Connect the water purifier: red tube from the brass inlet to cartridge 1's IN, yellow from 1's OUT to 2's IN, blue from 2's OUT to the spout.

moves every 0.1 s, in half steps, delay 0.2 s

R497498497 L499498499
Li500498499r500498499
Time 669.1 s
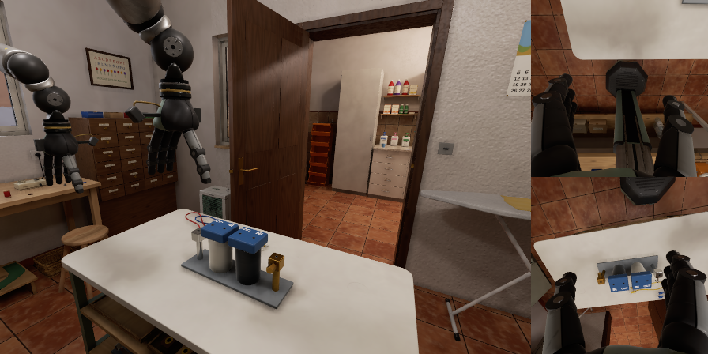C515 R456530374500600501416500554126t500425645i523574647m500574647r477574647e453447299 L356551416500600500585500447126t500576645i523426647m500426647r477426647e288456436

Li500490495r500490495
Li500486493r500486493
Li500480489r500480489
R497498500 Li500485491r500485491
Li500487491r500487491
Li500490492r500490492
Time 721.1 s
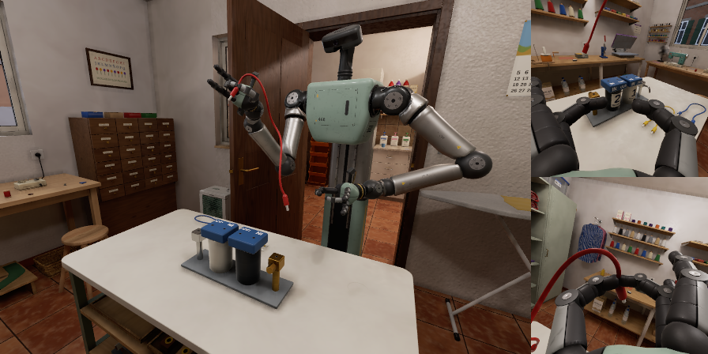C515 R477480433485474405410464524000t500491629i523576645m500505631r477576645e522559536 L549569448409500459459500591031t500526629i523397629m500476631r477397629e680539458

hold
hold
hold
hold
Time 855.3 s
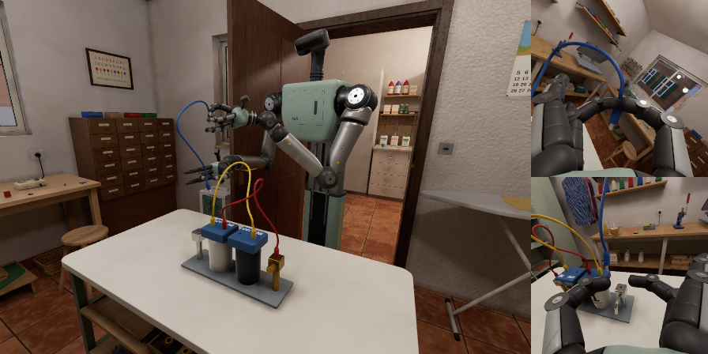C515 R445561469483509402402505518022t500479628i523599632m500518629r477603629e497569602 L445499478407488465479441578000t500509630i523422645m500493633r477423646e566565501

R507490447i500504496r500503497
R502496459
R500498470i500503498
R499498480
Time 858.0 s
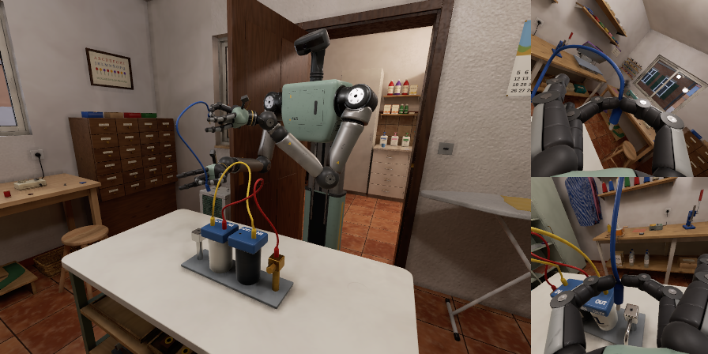C515 R446561452485509402401506516005t500486630i523603629m500509631r477603629e494569588 L445498478407488465479441578000t500509630i523422645m500493633r477423646e566565501

Rt500511492i500495504m500482488r500495504
Rt500514490i500494505m500479484r500494505
Ri500494505m500480486r500494505
Ri500494505r500494505
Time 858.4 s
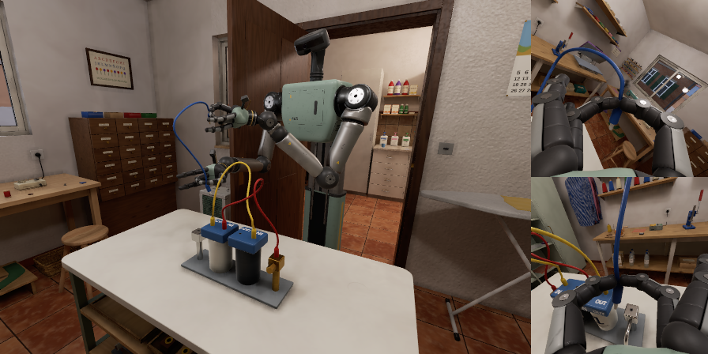C515 R446561452485509402401506516000t500488629i523600631m500506630r477600631e494569588 L445498478407488465479441578000t500509630i523422645m500493633r477423646e566565501

Ri500494505m500480486r500494505
Rt500513491i500493505m500479485r500493505
Rt500514491i500493504r500493504
Ri500493504m500478484r500493504
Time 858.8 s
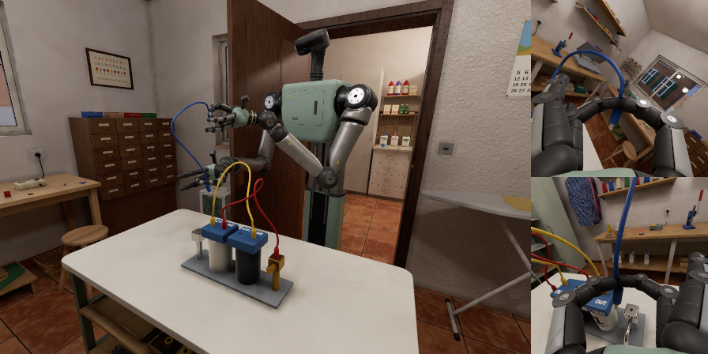C515 R446561452485509402401506516000t500489628i523594637m500506630r477594637e494569588 L445498478407488465479441578000t500509630i523422645m500493633r477423646e566565501

Rt500515490i500493504m500477483r500493504
Ri500493504m500477482r500493504
Ri500493504m500476482r500493504
Rt500516489m500476481
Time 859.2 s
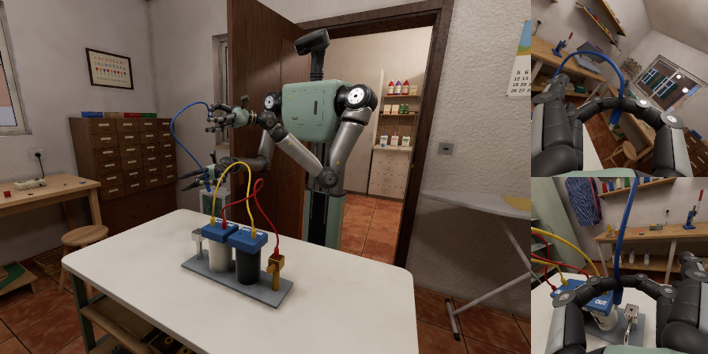C515 R446561452485509402401506516000t500489628i523585642m500506630r477585641e494569588 L445498478407488465479441578000t500509630i523422645m500493633r477423646e566565501

Ri500496502m500475480r500496502
Rt500517488m500474479
hold
hold
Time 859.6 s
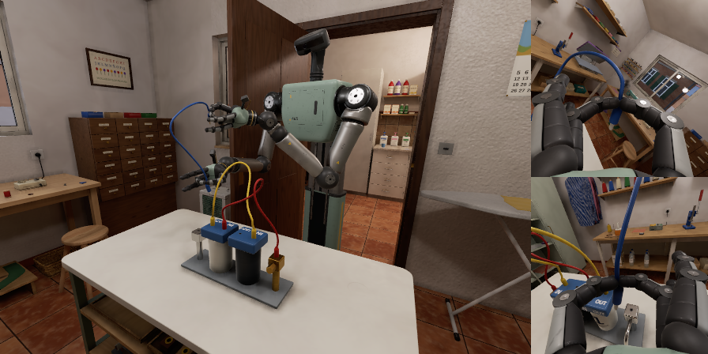C515 R446561452485509402401506516000t500489628i523579645m500506630r477579645e494569588 L445498478407488465479441578000t500509630i523422645m500493633r477423646e566565501

Ri500499500m500473478r500499500
Rt500518487m500473477
Rm500472477
Rt500519486m500472476
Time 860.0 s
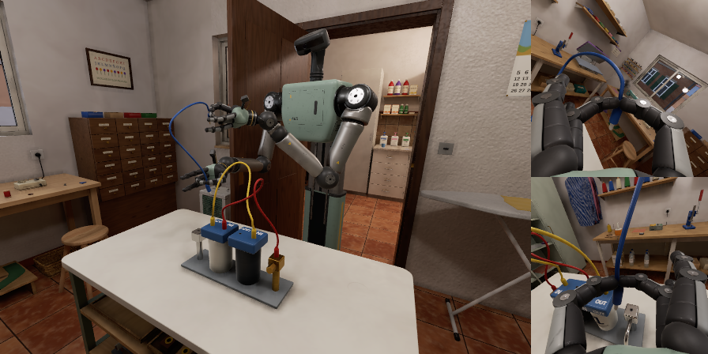C515 R446561452485509402401506516000t500489628i523578645m500506630r477578645e494569588 L445498478407488465479441578000t500509630i523422645m500493633r477423646e566565501

Rm500471475
Rm500470474
Rt500520485m500470473
hold
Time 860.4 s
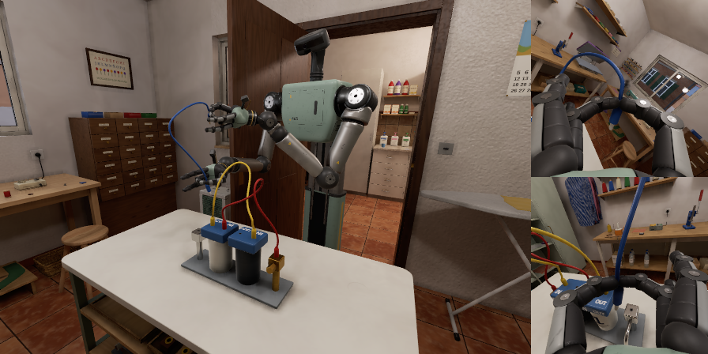C515 R446561452485509402401506516000t500490628i523577645m500506629r477577645e494569588 L445498478407488465479441578000t500509630i523422645m500493633r477423646e566565501

Rt500520484m500469472
hold
hold
hold
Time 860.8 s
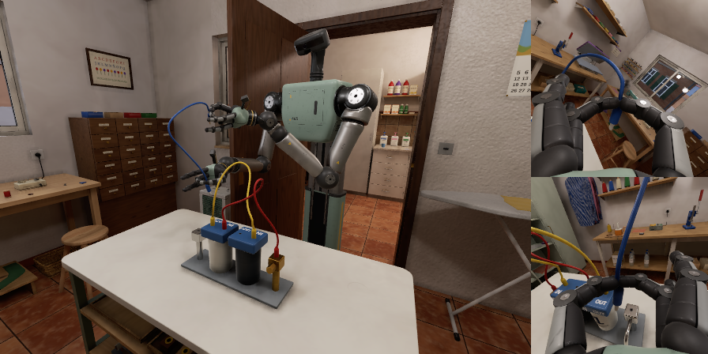C515 R446561452485509402401506516000t500490628i523577645m500505629r477577645e494569588 L445498478407488465479441578000t500509630i523422645m500493633r477423646e566565501

Rt500520484
hold
hold
hold
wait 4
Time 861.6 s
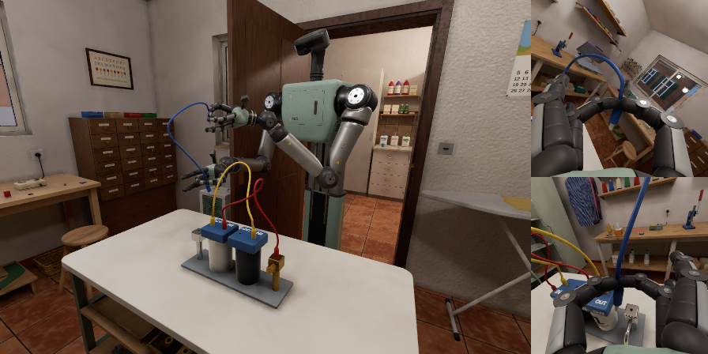C515 R446561452485509402401506516000t500490628i523577645m500505629r477577645e494569588 L445498478407488465479441578000t500509630i523422645m500493633r477423646e566565501

hold
hold
hold
hold
hold
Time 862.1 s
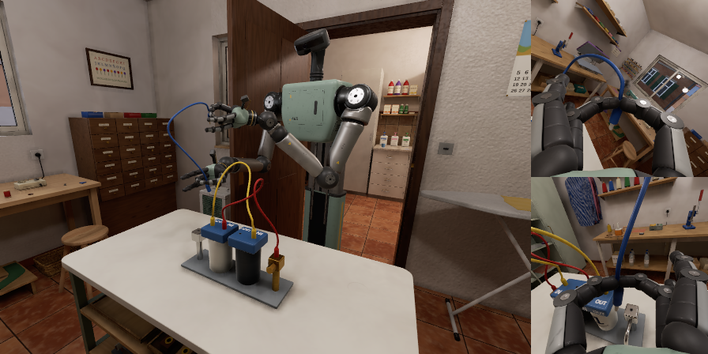C515 R446561452485509402401506516000t500490628i523577645m500505629r477577645e494569588 L445498478407488465479441578000t500509630i523422645m500493633r477423646e566565501

hold
hold
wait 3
Rt500521484
hold
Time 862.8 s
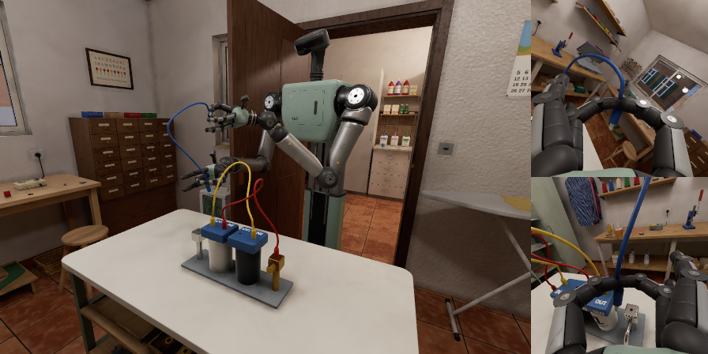C515 R446561452485509402401506516000t500490628i523577645m500505629r477577645e494569588 L445498478407488465479441578000t500509630i523422645m500493633r477423646e566565501

hold
hold
hold
hold
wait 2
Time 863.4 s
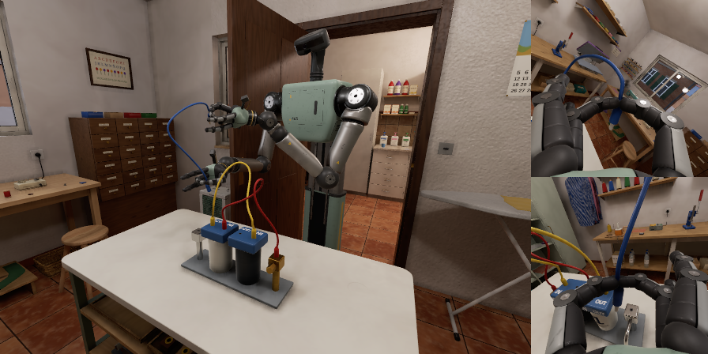C515 R446561452485509402401506516000t500490628i523577645m500505629r477577645e494569588 L445498478407488465479441578000t500509630i523422645m500493633r477423646e566565501

hold
hold
hold
hold
hold
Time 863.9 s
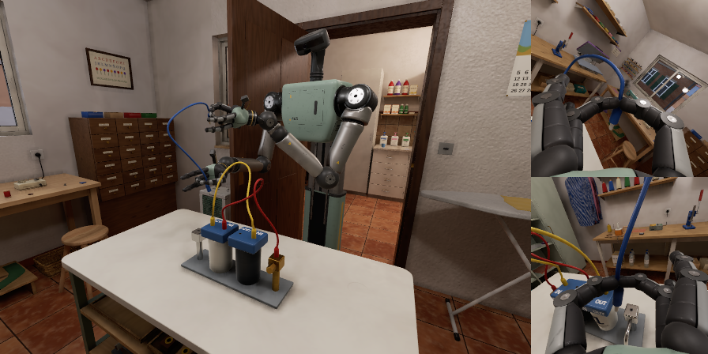C515 R446561452485509402401506516000t500490628i523577645m500505629r477577645e494569588 L445498478407488465479441578000t500509630i523422645m500493633r477423646e566565501

hold
hold
hold
hold
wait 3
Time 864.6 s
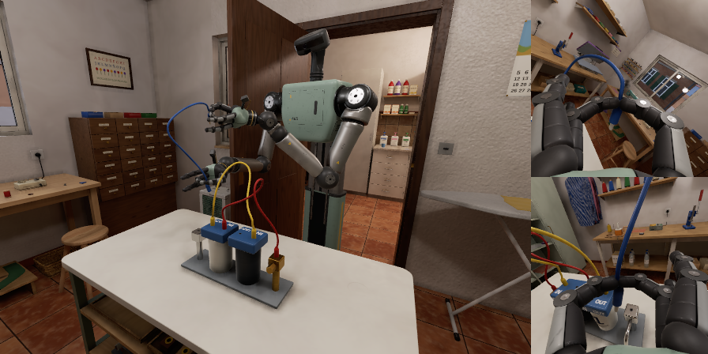C515 R446561452485509402401506516000t500490628i523577645m500505629r477577645e494569588 L445498478407488465479441578000t500509630i523422645m500493633r477423646e566565501

hold
hold
hold
hold
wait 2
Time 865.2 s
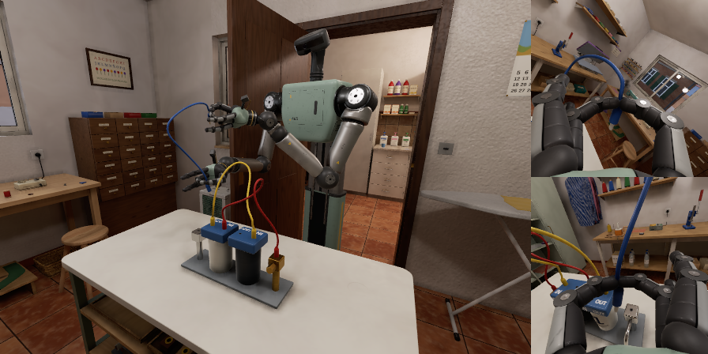C515 R446561452485509402401506516000t500490628i523577645m500505629r477577645e494569588 L445498478407488465479441578000t500509630i523422645m500493633r477423646e566565501

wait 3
R500502497499498501500 L522506493497494497500
R497508495 L542518486495488493500
R494514492501496501500 L554530481493484486500
R492516491503494500500 L560538478493480481500e524510521
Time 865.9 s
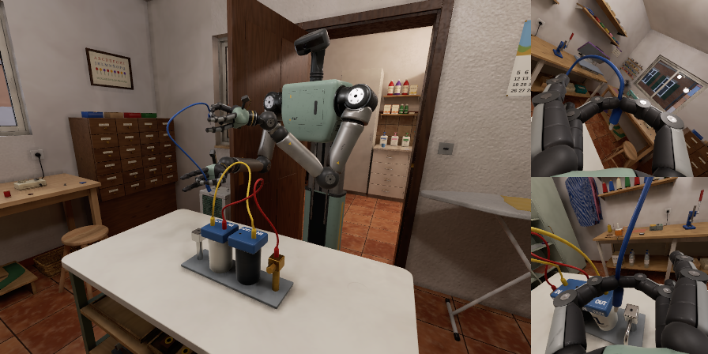C515 R445561451486509401401505515000t500490628i523577645m500505629r477577645e493569588 L448500476408489463475443578000t500509630i523422645m500493633r477423646e569566502

R489520488503494500500 L557544475493478478500t500485489m500525481e517508529
R491520486501494499500 L551546476494480476500t500482486m500528476e511506533
R492520488503494500500 L548550476496480475500t500480484m500531472e505504512
R494518489501492501500 L549552474494478476500t500478481m500534467e504502504
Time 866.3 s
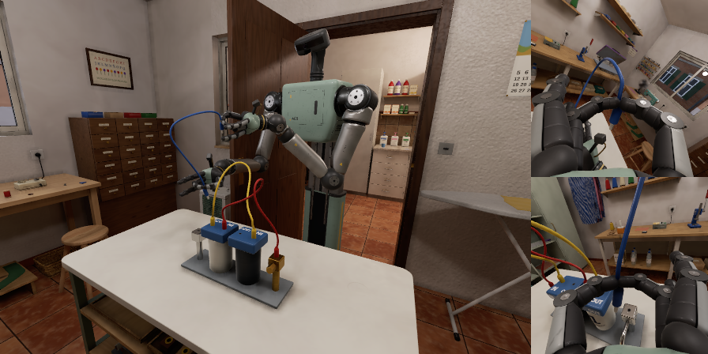C515 R443566449490510401401505511000t500490628i523577645m500505629r477577645e488568585 L460509471413499450457452576000t500509630i523422645m500493633r477423646e574568508

R494518489503492500500 L551556473494478476500t500476479m500536463e508502518
R494518489503492500500 L551560473496480475500t500475476m500538458
R495518490501492501500 L551562473494478476500e522504541
R495516490501492501500m500470473 L552568471490478478500t500475477i500501500m500537460e532506536
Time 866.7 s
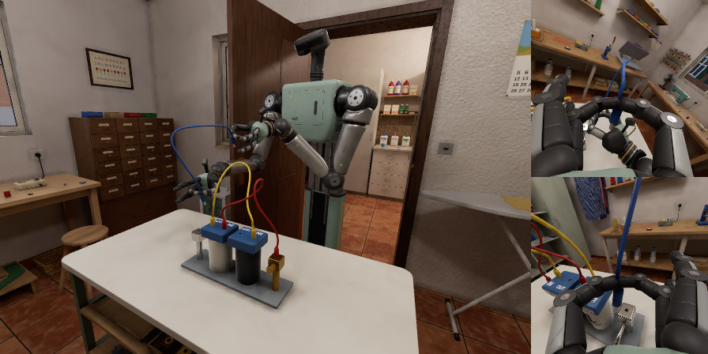C515 R441570446495512401400506505000t500490628i523577645m500504629r477577645e483566582 L471521465423512437438464570000t500509630i523422645m500493633r477423646e577569511

R497516492503492500500 L552574469489478479500t500478481i500503501m500534467r500503501e539508519
R497516492500492500500 L552580466489478479500t500480484i500505502m500531472r500505502e544508504
R498516490500492500500 L550582462488478481500t500483487i500506502m500527478r500505502e544504496
R498514490499494501500 L547584459486478482500t500486489i500503501m500524482r500503501e543504503
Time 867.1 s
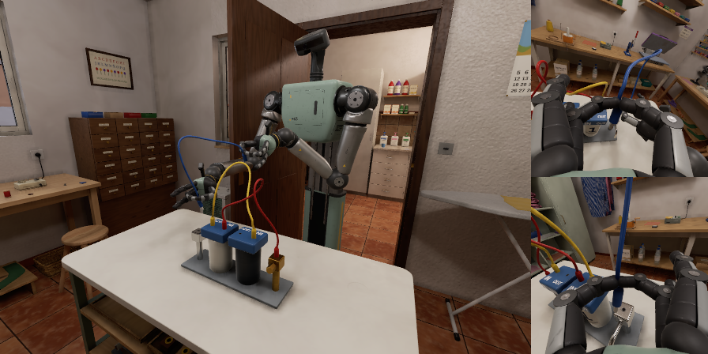C515 R440574444501513401400505499000t500490628i523577645m500504629r477577645e479564580 L482537458437519425423481560000t500509630i523424646m500493633r477424646e586570516

R499514492497494500500 L540586455483478483500i500499499r500499499e536502502
R501512493496494499500 L531584453481480486500i500496499r500497499
R501512493496494499500 L512584441481484491500i500496498r500496498
R501512493494494500500 L490576433483490498500i500497499
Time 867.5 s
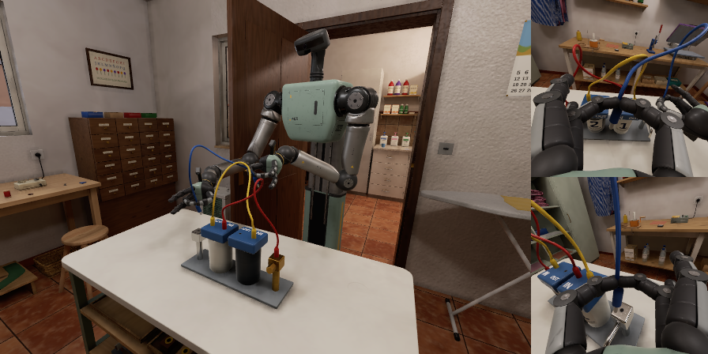C515 R439578442506511401400505494000t500490628i523577645m500504629r477577645e475562577 L491556448452517414412498548000t500509630i523427647m500493633r477427647e594571516

R501510493494494500500 L471558421485494502500t500484488i500498499m500525480r500498499
R504510493494494500500 L456538413489498504500t500482486m500529476e458496444
R505508491494496500500 L449520412495500503500t500479483m500531471e448492441
R507510493496496499500 L451506414496500502500t500477480m500534466
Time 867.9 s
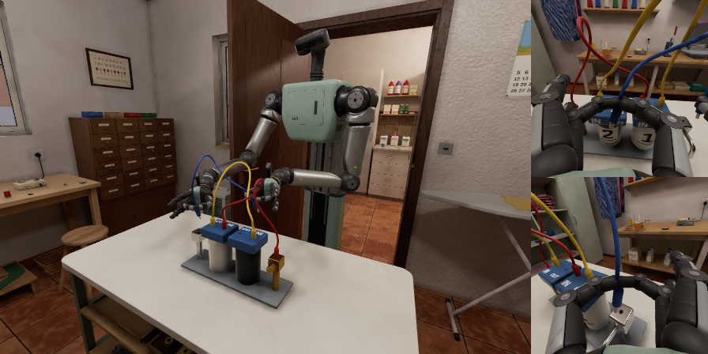C515 R439580440511507401401505489000t500490628i523577645m500504629r477577645e473560573 L488571432459506409409505541000t500509630i523423645m500493633r477423645e589570506

R508506494497496500500 L465498437t500476478m500536462
R508502497497496500500 L479494463t500475476m500537459
R506498500 L493494486501502501500t500477479m500535464r500499500
R503496500500500500500t500520485i500499500m500471476r500499500 Lt500479483i500501501m500532470r500501501
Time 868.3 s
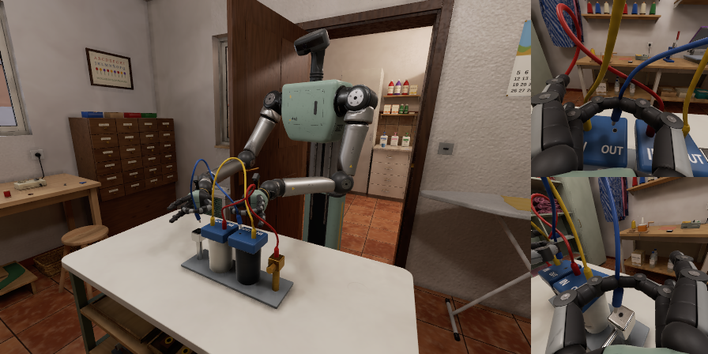C515 R440583438514504401401505486000t500490628i523577645m500504628r477577645e471559571 L478573416459503409409506541000t500509630i523423645m500493633r477423645e580568498

Rt500517488i500496502m500475481r500496502 Lt500482486i500504502m500528476r500505502
Rt500514491i500495502m500479486r500495502 Lt500485489m500524481r500504501
Rt500512492i500498501m500482488r500498501 Lt500488491i500501500m500521485r500501500
Ri500501500m500482488r500501500 Lt500490493i500495498m500517488r500495498
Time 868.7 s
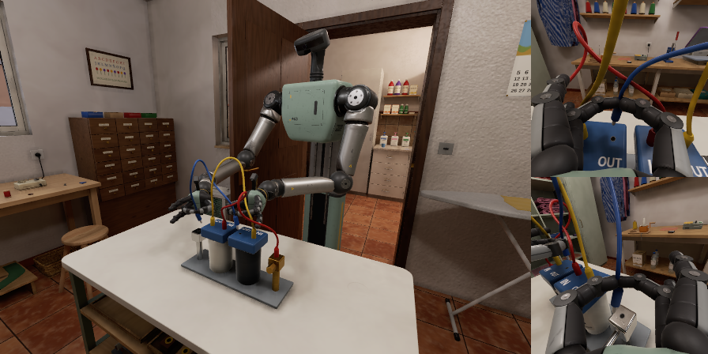C515 R440582438515503401401505486000t500490629i523576646m500504629r477576646e471559570 L478573415458504409409505542000t500509630i523425646m500493633r477425646e580568498

Ri500503499r500503499 L501498501t500492495i500491496m500513492r500491496
R503498503 Lt500495496i500488494m500510494r500488495
Lt500494496i500489494r500488494
Ri500501499r500501499 L501496501i500491495m500511493r500491495
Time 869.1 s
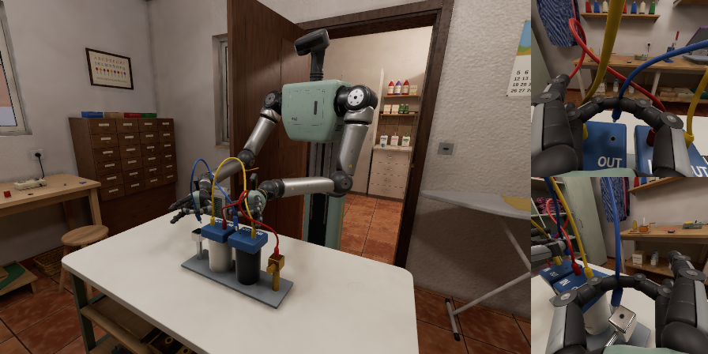C515 R440582438514503401401505486000t500490629i523576646m500504629r477576646e471559570 L477573415458504409409505542000t500509631i523420644m500493633r477420644e580568498

Ri500501499r500501499 Lt500493495m500512492
Lt500492495i500497498
Li500499499m500513491
Lt500491494m500514490
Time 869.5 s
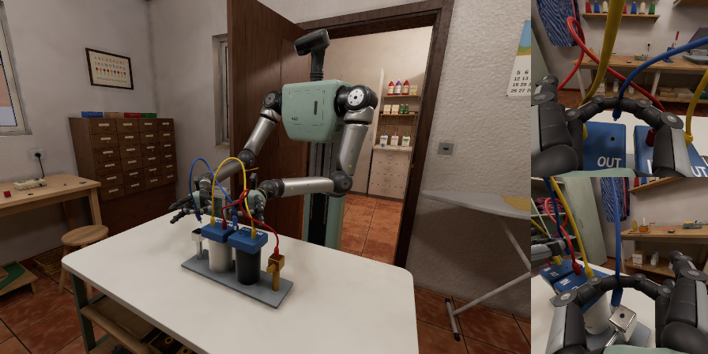C515 R440583438514503401401505486000t500490629i523577645m500504629r477577645e471559570 L477572415458504409409505542000t500509631i523410638m500493633r477409638e580568498

Li500501501m500515490r500501500
Li500502501m500516489
Lt500490493i500503502r500502501
Lm500517488r500503502
Lt500489492i500503501m500518487r500503502
Li500503501r500503502
Lt500488492i500503502m500519486r500503502
Lt500488491i500502501m500520485r500503502
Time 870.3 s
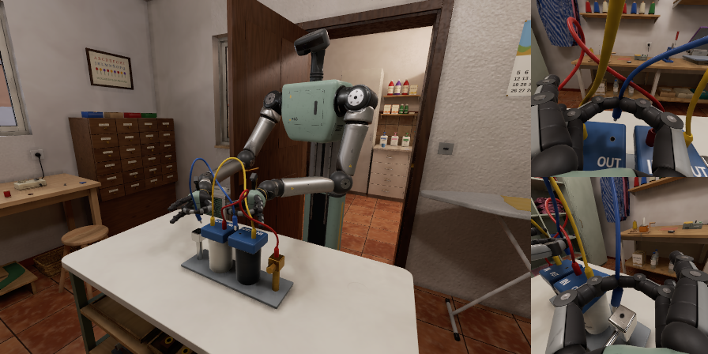C515 R440583438514503401401505486000t500490629i523577645m500503629r477577645e471559570 L477572415458504409409505542000t500509630i523414641m500493633r477413640e580568498

Lt500487491i500503502m500521484r500503502
Lr500503501
Lt500486490i500503502m500522483
Li500503501m500523482r500502501
Lt500485489i500503501r500503501
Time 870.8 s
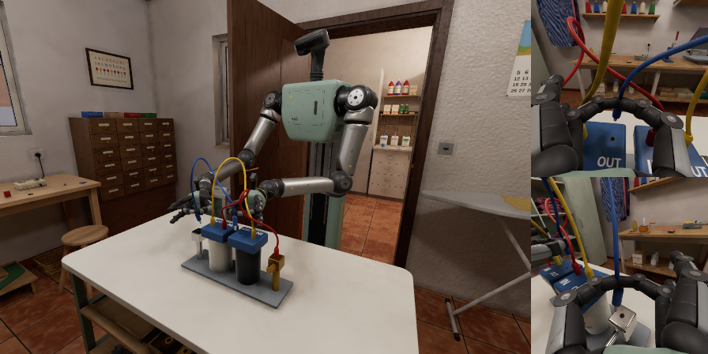C515 R440583438514503401401505486000t500490629i523577645m500503629r477577645e471559570 L477572415458504409409505542000t500509630i523418643m500493633r477418643e580568498

Li500503501m500524481r500503502
Lr500503502
Lr500502501
Li500501501
hold
Li500501501
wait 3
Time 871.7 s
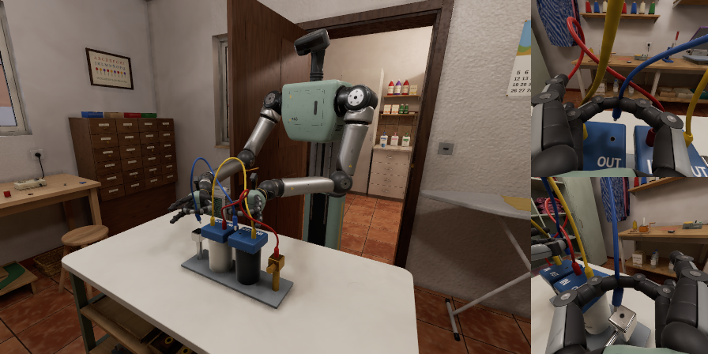C515 R440583438514503401401505486000t500490629i523577645m500503629r477577645e471559570 L477572415458504409409505542000t500509630i523422645m500493633r477422645e580568498

hold
hold
hold
hold
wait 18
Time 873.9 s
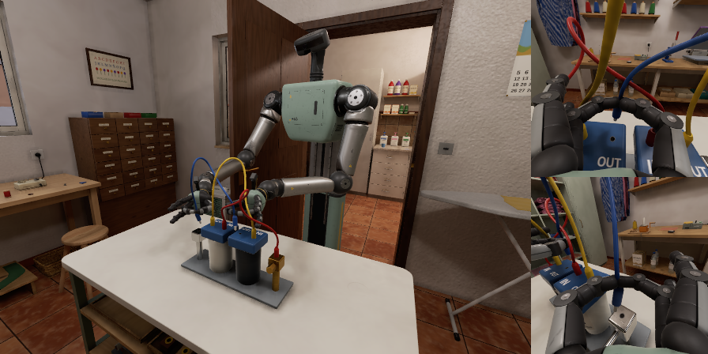C515 R440583438514503401401505486000t500490629i523577645m500503629r477577645e471559570 L477572415458504409409505542000t500509630i523422645m500493633r477422645e580568498

hold
hold
hold
hold
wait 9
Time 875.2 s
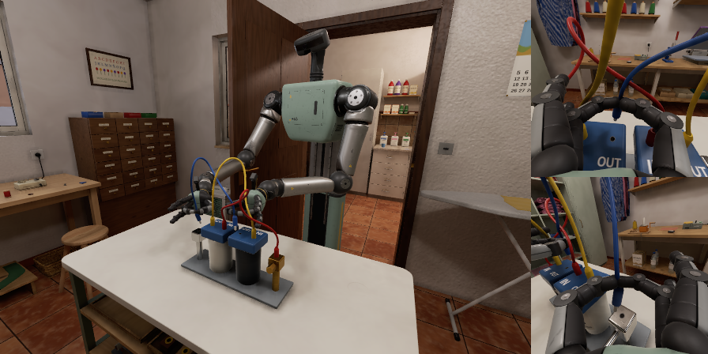C515 R440583438514503401401505486000t500490629i523577645m500503629r477577645e471559570 L477572415458504409409505542000t500509630i523422645m500493633r477422645e580568498

hold
hold
hold
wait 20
R501500501 L504500504
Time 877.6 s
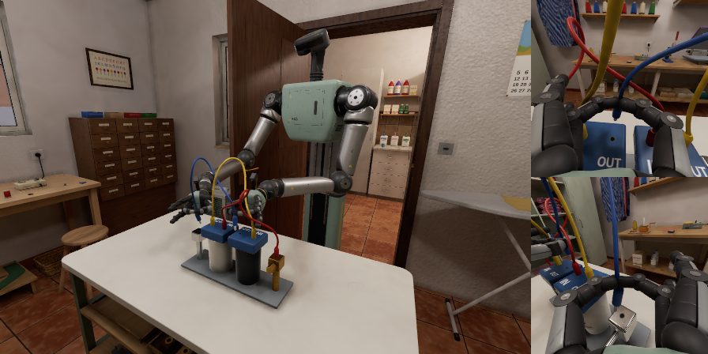C515 R440583438514503401401505486000t500490629i523577645m500503629r477577645e471559570 L477572415458504409409505542000t500509630i523422645m500493633r477422645e580568498

R496508499 L509504514
R490514499 L514508520
R493516499 L516510525
R497516497 L516512525
R501512496 L509510514
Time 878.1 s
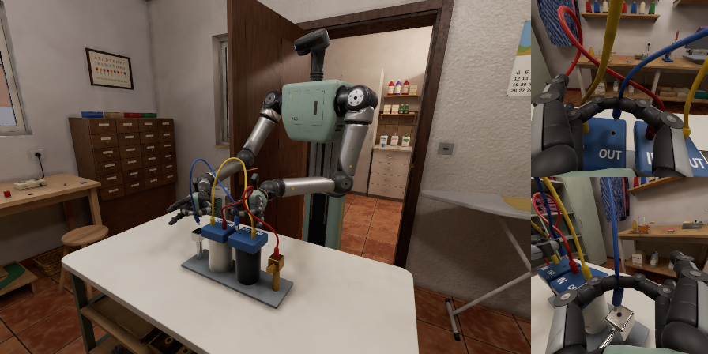C515 R439585438514503401401505486000t500490629i523577645m500503629r477577645e470557568 L479574418458504409409505542000t500509630i523422645m500493633r477422645e582569500

R503508497 L504512501
R504508496 L501512496
R502508494 L500510494
R504506496 L500510494
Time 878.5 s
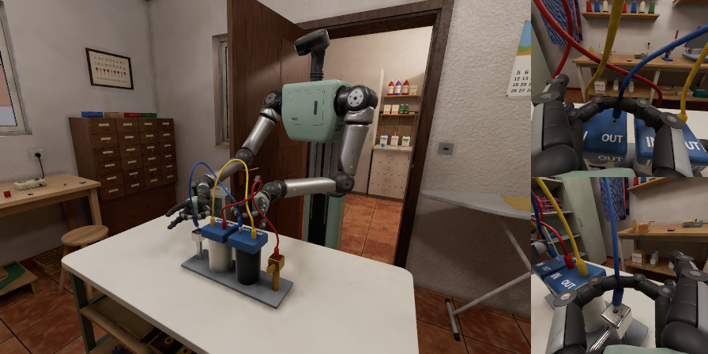C515 R439588437514503401401505486000t500490629i523577645m500503629r477577645e469556566 L480577420458504409409505542000t500509630i523422645m500493633r477422645e583569501

R504506501 L501508496
R506504502 L503506500
Lt500483487m500527477
Lt500481485m500530473
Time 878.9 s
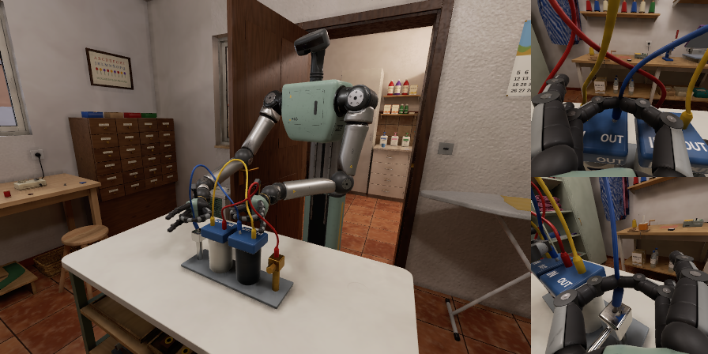C515 R439589436514503401401505486000t500490629i523577645m500503629r477577645e469556565 L480578419458503409409505542000t500509630i523422645m500493633r477422645e582569501

Rt500514490m500481486 Lt500479482m500533468
Rt500516488m500477482 Lt500477479m500535463
Rt500518486m500474478 Lt500475477m500537459
Rt500519485m500473477 Lt500474476m500538457
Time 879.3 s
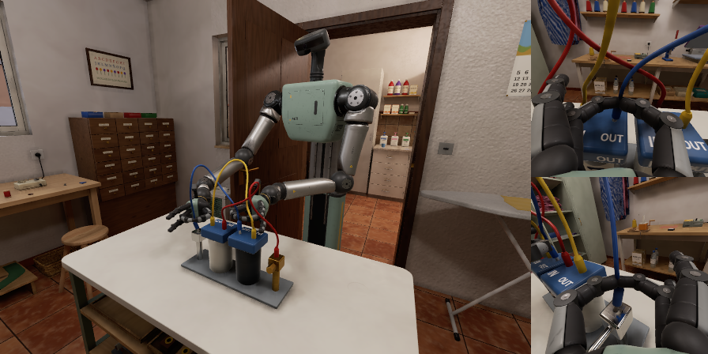C515 R439589436514503401401505486000t500490629i523577645m500503629r477577645e469555565 L480578419458503409409505542000t500509630i523422645m500493633r477422645e582569501

Rt500521483m500471473 L504506498
Rt500523481m500468469 Lm500538456
Rt500524479m500467467 Lt500474475
hold
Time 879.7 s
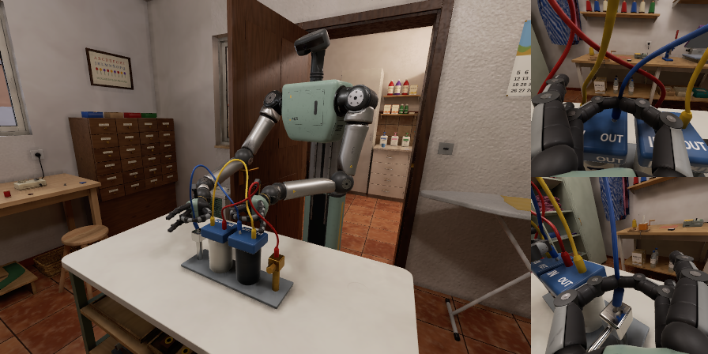C515 R439589436514503401401505486000t500491629i523577645m500503629r477577645e469555565 L480578419458503409409505542000t500508630i523422645m500493634r477422645e582569501

hold
Rt500523480
hold
hold
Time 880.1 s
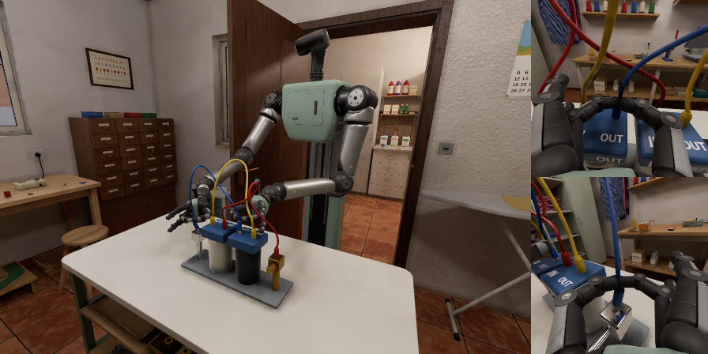C515 R439589436514503401401505486000t500491628i523577645m500504629r477577645e469555565 L480578419458503409409505542000t500508630i523422645m500493634r477422645e582569501

hold
Rt500523480
hold
hold
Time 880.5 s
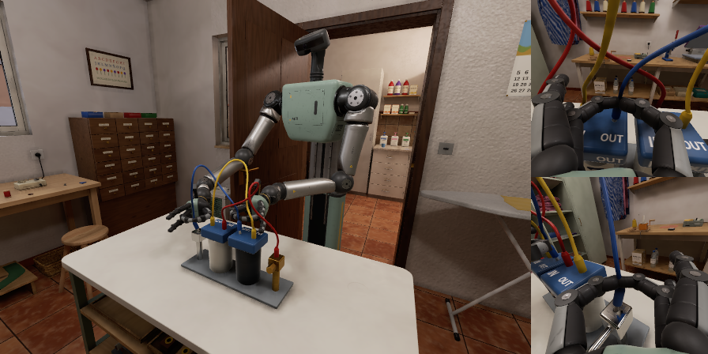C515 R439590436514503401401505486000t500491628i523577645m500503628r477577645e469555565 L480578419458503409409505542000t500508630i523422645m500493634r477422645e582569501

hold
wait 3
R501486501
R503474503
R507464507t500522481m500468469
